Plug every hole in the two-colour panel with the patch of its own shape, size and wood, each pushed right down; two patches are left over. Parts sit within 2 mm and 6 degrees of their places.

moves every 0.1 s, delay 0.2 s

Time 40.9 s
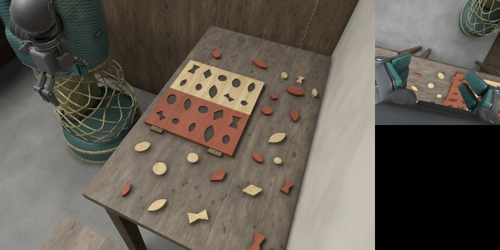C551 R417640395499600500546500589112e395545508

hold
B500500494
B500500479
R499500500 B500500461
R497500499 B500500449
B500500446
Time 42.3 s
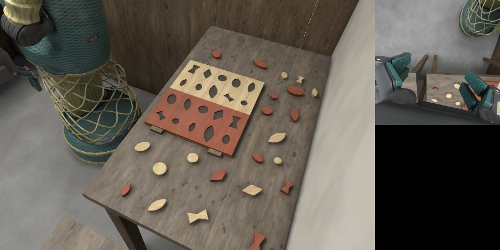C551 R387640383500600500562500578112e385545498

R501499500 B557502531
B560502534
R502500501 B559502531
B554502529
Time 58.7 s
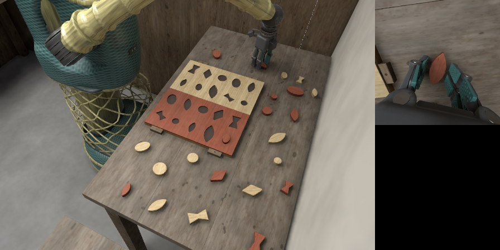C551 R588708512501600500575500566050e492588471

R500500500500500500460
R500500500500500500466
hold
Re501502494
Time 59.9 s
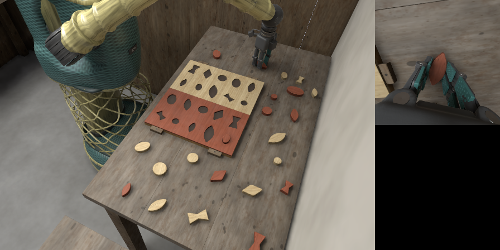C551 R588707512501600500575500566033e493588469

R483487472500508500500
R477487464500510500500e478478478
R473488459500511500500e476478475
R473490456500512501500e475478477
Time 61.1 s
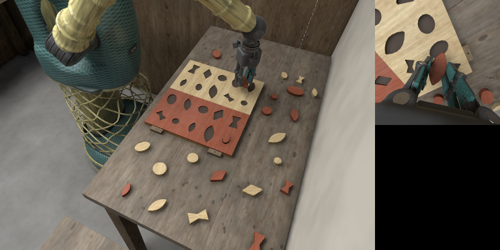C551 R559695466501600500596499529033e464564445

R473500457499511501500e478492483
R473500457499512500500
R472501456500511500500
R472502456500511501500
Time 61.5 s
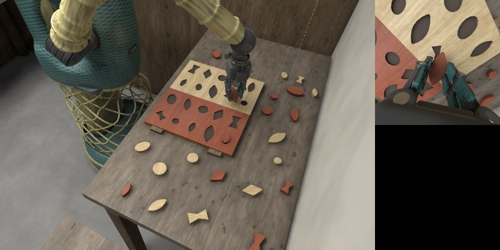C551 R547695446500600500599499513033e454560436

R473502456500511501500e480496483
R473504457499511501500e480498483
R474505459499511500500
R476505463500511500500
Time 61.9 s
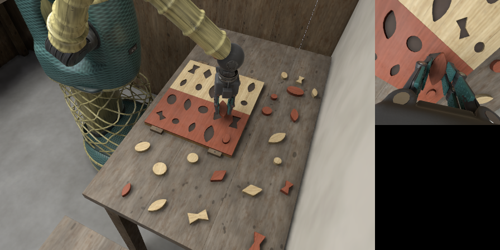C551 R535695426500600501600500495033e444558429

R481505470500511500500
R486506477499510501500
R491505485499507501500
R495503492499505500500e499501497
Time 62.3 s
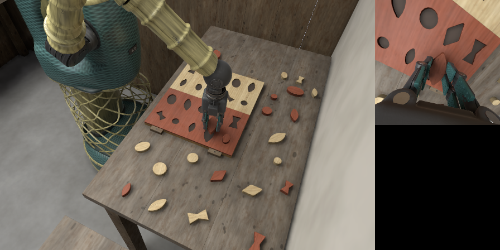C551 R525698410501600501598499478033e437557423

Re499501497
R499501499
hold
hold
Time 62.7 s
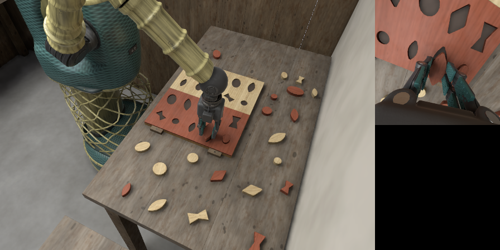C551 R522699405500600500596500470033e437557422

hold
R501501504
R503503507
R503505507
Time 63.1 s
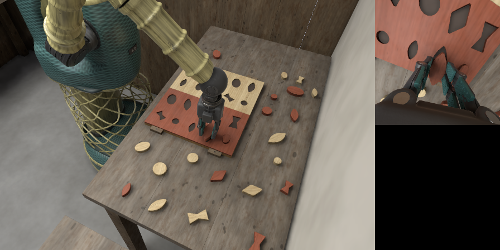C551 R522700405500600500596500470033e437557422

R501507505
R500507502
R500507500
R500506500500498500500
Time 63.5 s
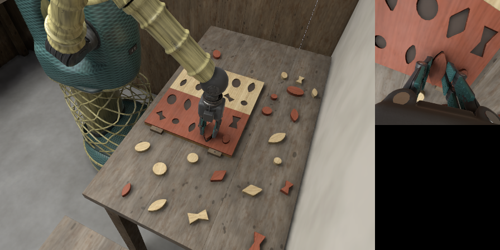C551 R523702407500600500596500470033e439558423

R500505500500497500500
R500503500500501500500
R500503501500505500500
R500501501500503500500
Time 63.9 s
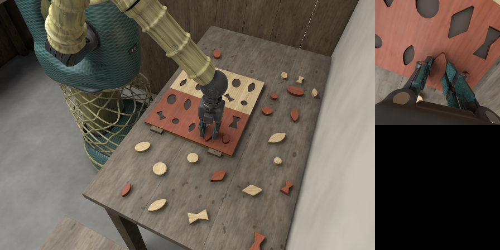C551 R523704407500600500596500473033e441559422

R500500501500499500512
hold
hold
R500499500
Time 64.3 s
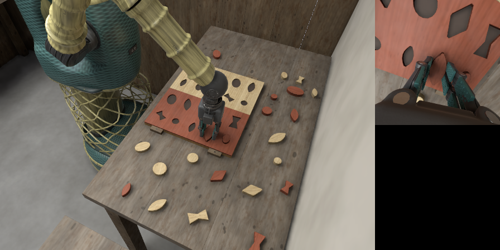C551 R523705407500600500596500470034e441559423

R500498500
R500492500
R500486500500499500500
R500488501
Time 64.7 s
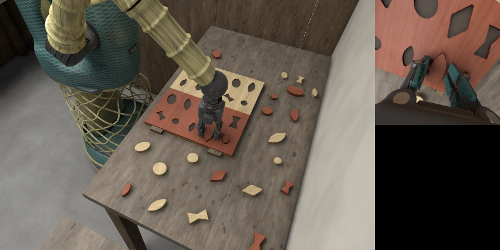C551 R523705407500600500596500471046e441559423

hold
hold
R500501500500500500460
R500500501500500500460
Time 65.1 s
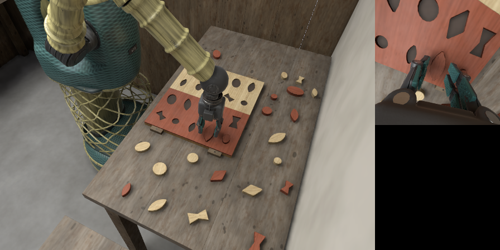C551 R523701408500600500596500471046e439557424

R500500501500500500460
R500500500500500500475
hold
hold
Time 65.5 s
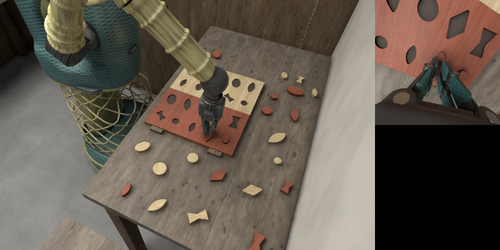C551 R523701408500600500596500471000e439557424

hold
R500503501
R500507500
R500508500
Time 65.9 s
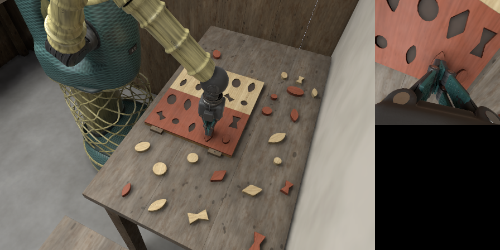C551 R523701408500600500596500471000e439557423

R500507500
hold
hold
R500498500e497500497
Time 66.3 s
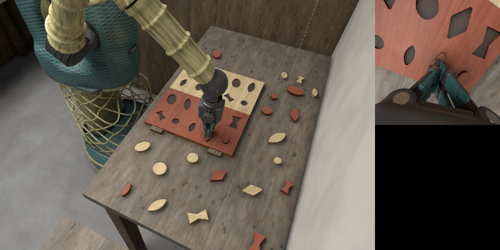C551 R523703408500600500596500471000e441558423

R499492499500500500530
R492488494
R482488488
R472491479500501500500
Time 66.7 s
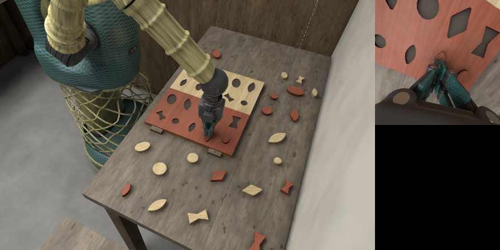C551 R522701407500600500596500471010e439558423

R466492473e467494486
R462493471500501501500e464496483
R461494469500501501500
R461497469500501500500
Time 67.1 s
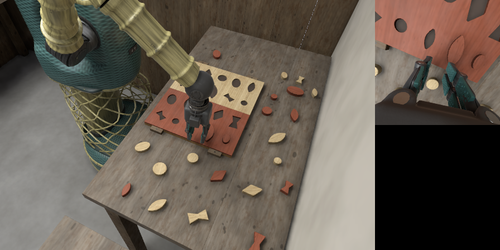C551 R509697397500600500596500470036e428555419

R460498469500502500500
R459499469e467500488
R460500469499501501500e467501488
R460501468
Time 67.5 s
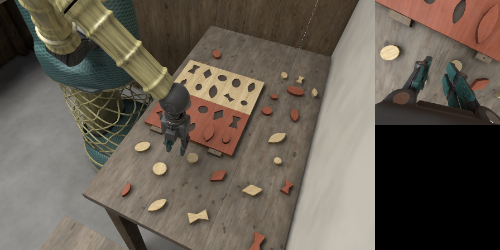C551 R492696383501600501595500468036e412554412

R460502468500501501500
R459503469500502501500e470504489
R460505469e471505489
R463507471e475506491
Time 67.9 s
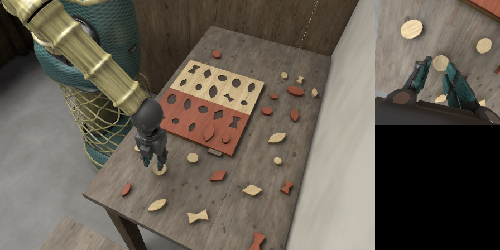C551 R474697369500600501594500467036e397555407

R466508473499501501500e479506492
R472508478
R479508483499501501500
R488507490
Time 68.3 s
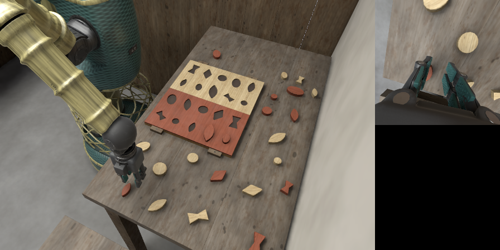C551 R458700356500600501594500465036e385558401

R494504495500501500500
R497501498
R499500499
hold
